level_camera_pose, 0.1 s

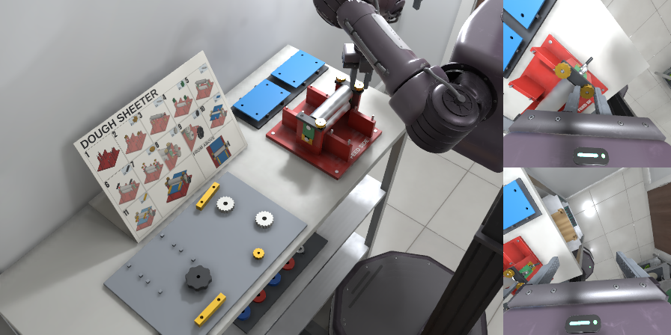R 431 989 1393, 0 100 0, 86 0 51, 110. L 293 1062 1164, 0 100 0, 100 0 -2, 26. Base. Camera 1206, 0 77 63, 100 0 0
R608747598500600500586500551110 L573765541500600500600500498026 B500500500

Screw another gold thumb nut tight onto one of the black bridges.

R608747598501600500586499551110 L573765541500600500588500453000
